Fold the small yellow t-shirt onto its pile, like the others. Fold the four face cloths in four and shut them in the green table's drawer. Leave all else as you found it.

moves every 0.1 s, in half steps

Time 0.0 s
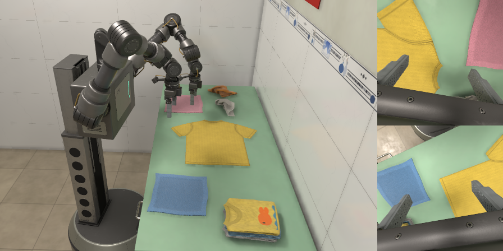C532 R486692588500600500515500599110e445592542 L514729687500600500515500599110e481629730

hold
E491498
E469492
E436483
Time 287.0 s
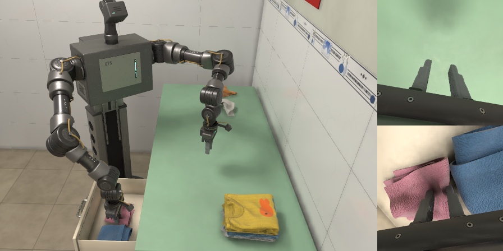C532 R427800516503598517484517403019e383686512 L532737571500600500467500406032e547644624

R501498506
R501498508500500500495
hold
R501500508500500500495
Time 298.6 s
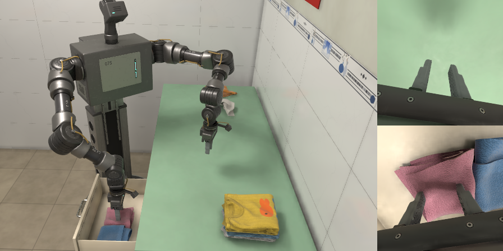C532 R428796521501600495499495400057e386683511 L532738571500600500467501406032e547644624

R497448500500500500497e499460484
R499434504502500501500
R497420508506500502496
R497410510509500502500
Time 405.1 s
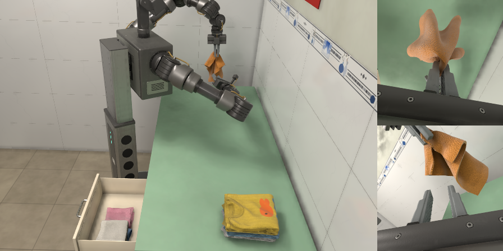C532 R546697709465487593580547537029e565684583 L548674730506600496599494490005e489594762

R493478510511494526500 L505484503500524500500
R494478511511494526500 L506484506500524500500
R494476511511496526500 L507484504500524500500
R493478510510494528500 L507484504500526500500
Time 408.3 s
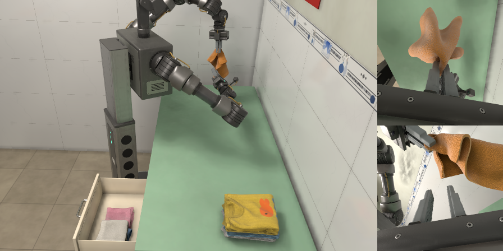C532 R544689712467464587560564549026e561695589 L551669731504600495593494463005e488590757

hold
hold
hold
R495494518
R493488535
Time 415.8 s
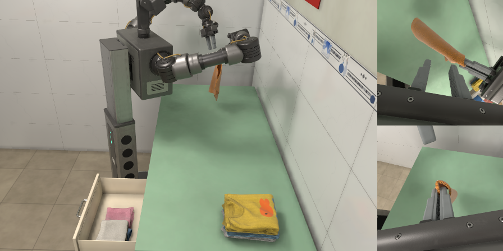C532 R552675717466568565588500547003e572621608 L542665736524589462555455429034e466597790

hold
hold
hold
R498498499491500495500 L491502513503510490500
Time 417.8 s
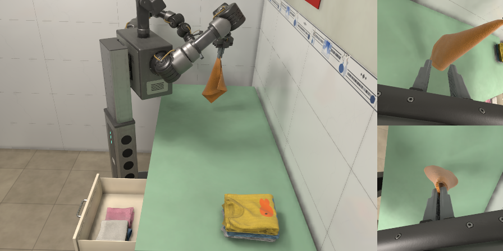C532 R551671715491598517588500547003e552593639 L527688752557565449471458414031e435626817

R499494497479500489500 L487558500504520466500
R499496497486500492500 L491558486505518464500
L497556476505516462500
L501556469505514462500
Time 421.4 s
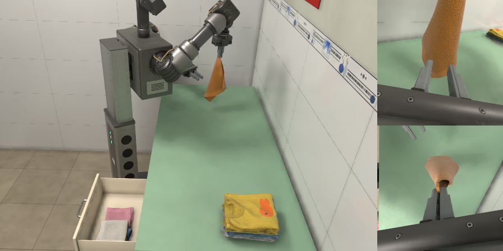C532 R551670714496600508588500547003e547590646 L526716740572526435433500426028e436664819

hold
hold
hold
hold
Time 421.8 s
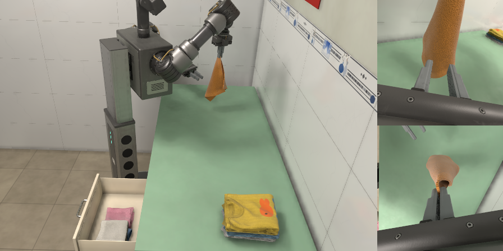C532 R551670714496600508588500547003e547590646 L526716740572526435433500426028e436664819

hold
hold
hold
hold
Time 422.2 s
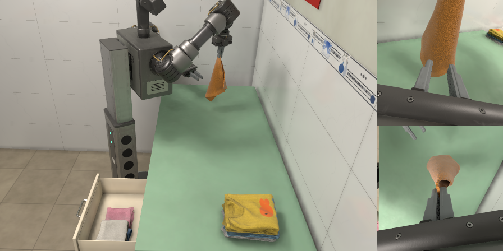C532 R551670714496600508588500547003e547590646 L526716740572526435433500426028e436664819

hold
hold
hold
hold
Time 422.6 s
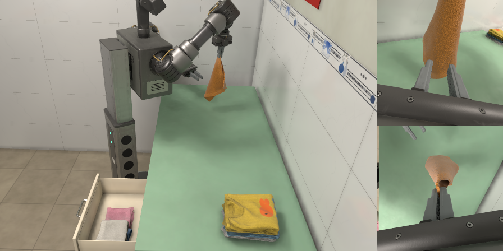C532 R551670714496600508588500547003e547590646 L526716740572526435433500426028e436664819

R504500500500512500500 L504498493498498499500
R506500501500526500500 L508498486498496499500
R511500501500536500500 L509498480497494501500
R511498501501538498500 L510498481497494501500
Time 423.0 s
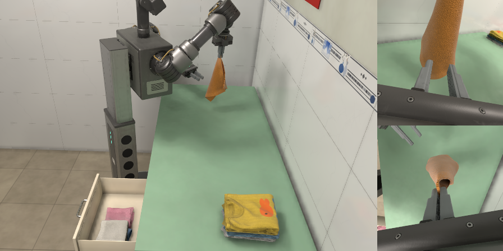C532 R552670715496600508593500537003e548591646 L527716738573525436434499425028e437665818

R512498499501538498500 L510496481496494500500
R509498500500538500500 L510496481
R511500501500538500500 L509496480496494500500
R511500501498538499500e497500505 L510496481
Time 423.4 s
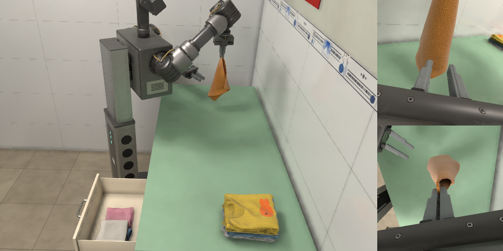C532 R555670715499600509600500510003e549592646 L529715734575524439437497422028e440668817

R511498501498538499500 L510498481496494500500
R511496501500538500500 L509496482496494498500
R511498501500538500500 L508498481496494500500
R511500501500538500500 L510496481497494501500
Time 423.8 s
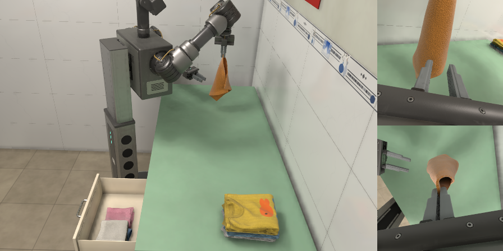C532 R557670715502600508599500485003e549592647 L531715730578522441440495420028e443671816

R511500501500536500500 L510496481497494501500
R511498501500536500500 L510496481497494501500
R509498500500538500500e494496503 L509496482496496498500e521510491
R509498500500538500500e489490503 L509496480496496498500
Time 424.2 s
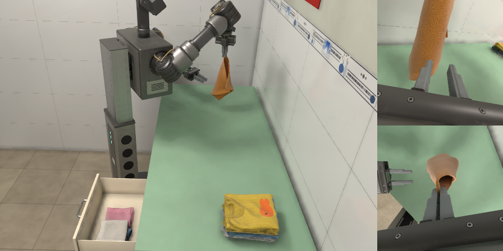C532 R559669715503600508592500462003e549593648 L533714727580521443443493418028e447673814

R509498500500538500500e491492504 L508498481496494500500
R511498501500538500500e497500505 L509498480497494501500
R511498501500538500500e499502506 L509498482497494501500
R512498502500536500500e494498508 L510496481497494501500
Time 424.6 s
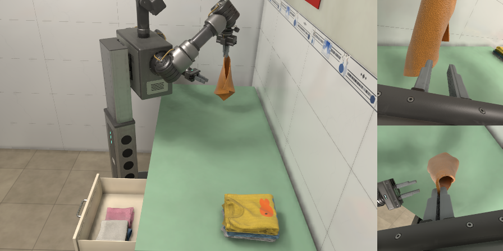C532 R560669715505600507582500442003e548592649 L535714724581520445446492416028e451676812

R511498501500536500500e489492508 L510496481496494500500
R511498501501538498500e491496509 L510496481496494500500
R509498500501538498500e496500507 L509496482
R512500499500538500500e497504510 L509496482496496498497
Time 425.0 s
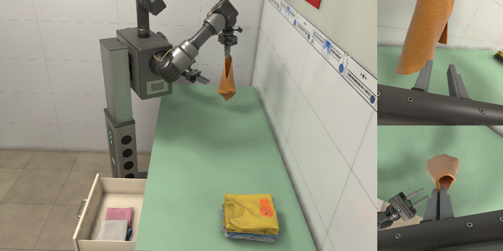C532 R563669716507600506563500422003e546592650 L537713720583519448449489414028e454679810

R512500499500538500500e494500511 L510496481496494498500
R511500501500536500500e490496510 L508500481496494500500
R506498501500524500500e489494508 L507498488
hold
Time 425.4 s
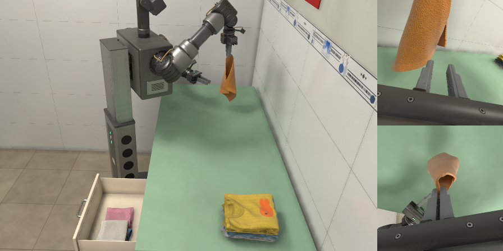C532 R565669716508600504545500411003e545591652 L539713716585517450452488413025e457682807

hold
hold
hold
hold
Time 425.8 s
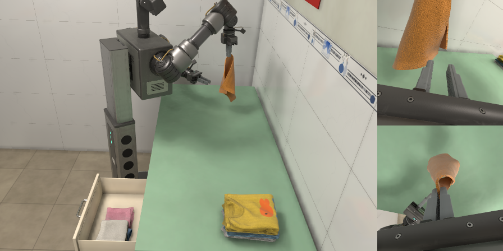C532 R565669716508600504544500410003e544591652 L539713716585517450452488413025e457683807

hold
hold
hold
hold
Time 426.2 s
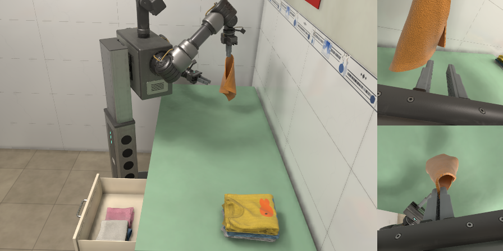C532 R565669716508600504544500410003e544591652 L539713716585517450452488413025e457683807

hold
hold
hold
hold
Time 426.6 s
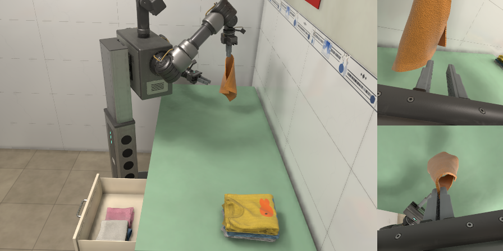C532 R565669716508600504544500410003e544591652 L539713716585517450452488413025e457683807

hold
hold
hold
hold
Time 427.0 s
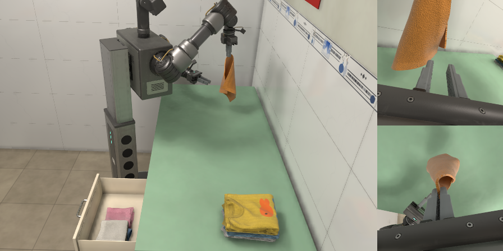C532 R565669716508600504544500410003e544591652 L539713716585517450452488413025e457683807

hold
hold
hold
hold
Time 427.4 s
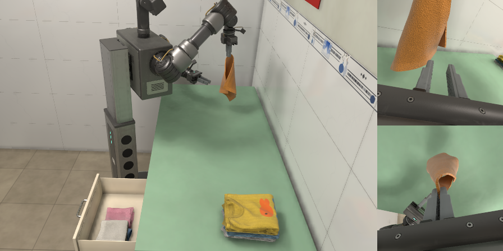C532 R565669716508600504544500410003e544591652 L539713716585517450452488413025e457683807

hold
hold
hold
hold
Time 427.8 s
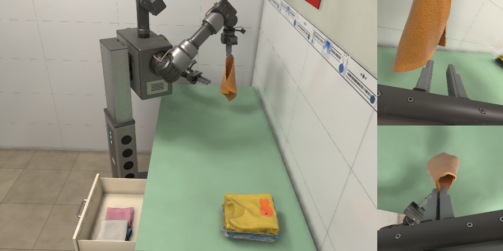C532 R565669716508600504544500410003e544591652 L539713716585517450452488413025e457683807

hold
hold
hold
hold
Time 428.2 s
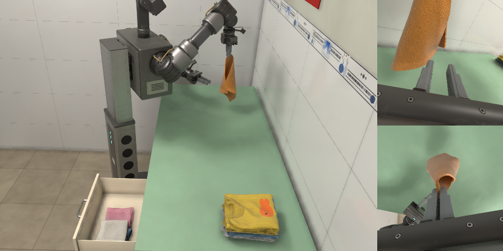C532 R565669716508600504544500410003e544591652 L539713716585517450452488413025e457683807

hold
hold
hold
L511498488498494504500
L522496476496488507500
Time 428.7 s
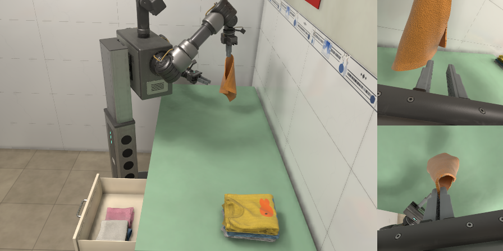C532 R565669716508600504544500410003e544591652 L539713716586518451453487413025e458683807

L530494466494484508500
L530496466494484508497
L530496469494484508500
L529496468494484511500
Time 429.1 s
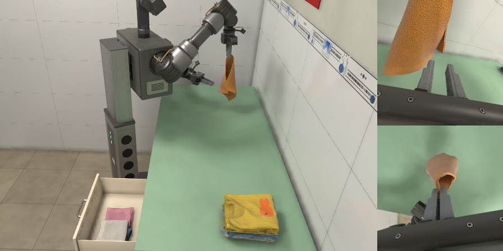C532 R565669716508600504544500410003e544591652 L545712710589520459463481409022e466688800

L530494469494484511500
L530496469494486508500e548510457
L531500476495490504500e538504466
L530506482
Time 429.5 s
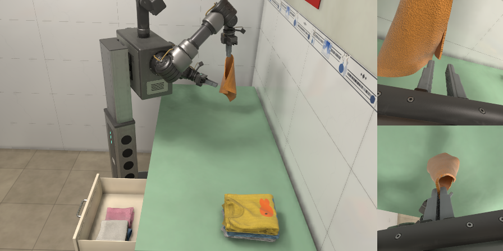C532 R565669716508600504544500410003e544591652 L551712704591524466472476407022e475690792

L529506488
L528506490
L528506490
L529508488
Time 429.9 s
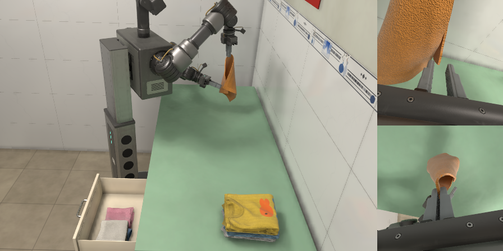C532 R565669716508600504544500410003e545591652 L556713702591524467473476407022e478689790

L529508488
L528508490
L519504494
hold
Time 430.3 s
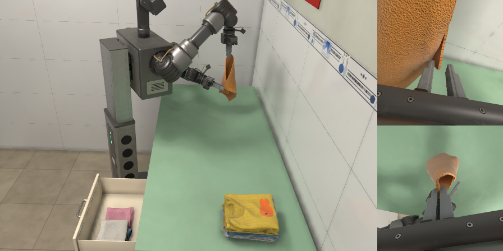C532 R565669716508600504544500410003e545591652 L562714700591524467473476407022e482689787

hold
hold
hold
hold
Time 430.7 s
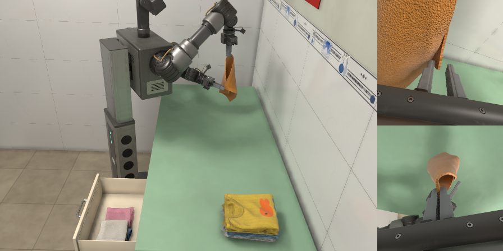C532 R565669716508600504544500410003e545591652 L562714700591524467473476407022e482689787

L508498498
L514498496500500500489
L513498498
L506500501500500500478
